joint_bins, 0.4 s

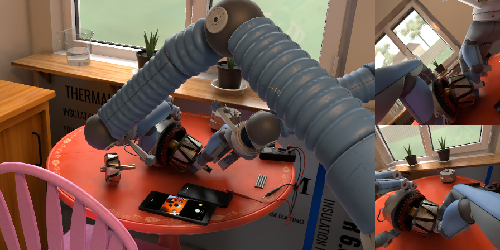R joints 99 -10 65 75 -127 -67 159, 796 253 25, 39 51 -76, 74 -67 -7, 0, tips 26 62 197, 30 84 200, 11 72 101, -18 69 90. L joints 117 7 -27 80 -67 78 35, 864 343 91, 52 -37 -77, -46 64 -62, 128, tips 27 -3 197, 36 -161 199, 6 -152 200, -22 -148 193. Torso joints 88. Camera -304 768 671, 84 -37 -39, -38 -92 5

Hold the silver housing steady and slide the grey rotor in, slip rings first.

129 124 129 125 131 122 131 0 128 128 128 128 128 128 128 128 128 128 128 128 128 128 128 128 128 128 128 188 128 128 128 128 128 128 128 128 128 128 128 128 128
